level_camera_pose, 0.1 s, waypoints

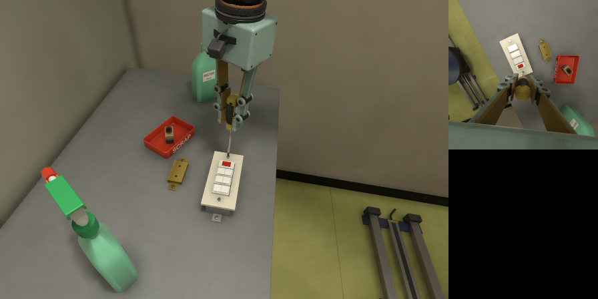R 37 420 493, 0 100 -1, -76 0 65, 31. Base. Camera 631, 4 74 67, 100 -5 0
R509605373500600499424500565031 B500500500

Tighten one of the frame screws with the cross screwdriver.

R510602373501600500400501503000 B500499500
